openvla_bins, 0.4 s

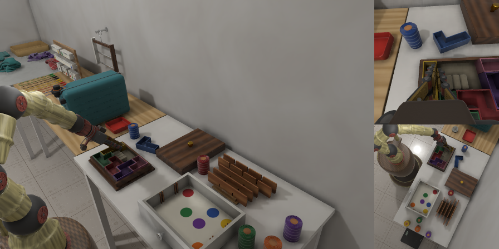R -353 114 1445, 51 43 74, 65 37 -66, 2. Base. Camera 880, -6 -85 -52

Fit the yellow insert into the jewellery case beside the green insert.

128 128 128 128 128 128 32 128 128 128
